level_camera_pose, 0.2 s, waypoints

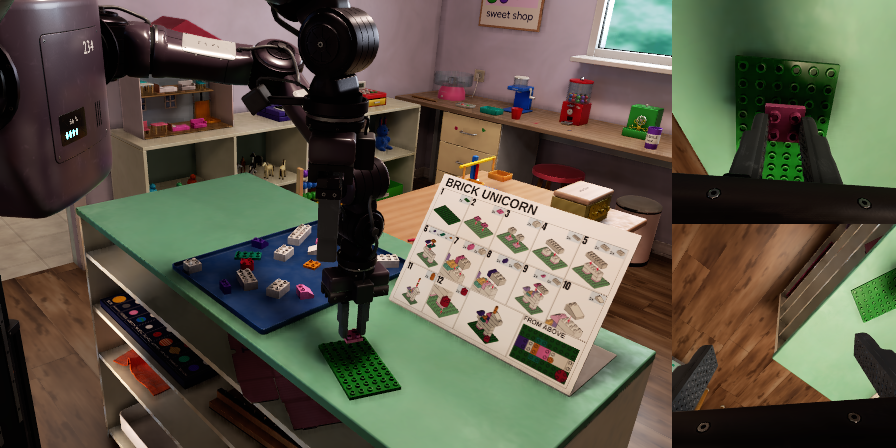R 5 267 628, 0 100 0, 4 0 100, 110. L 57 584 913, 0 100 0, 94 0 35, 24. Base. Camera 644, 2 38 92, 100 -5 0
R501567407500600500504500600110 L514646478500600500594500535024 B500500500

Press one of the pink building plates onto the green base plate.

L514646478500600500594500535000
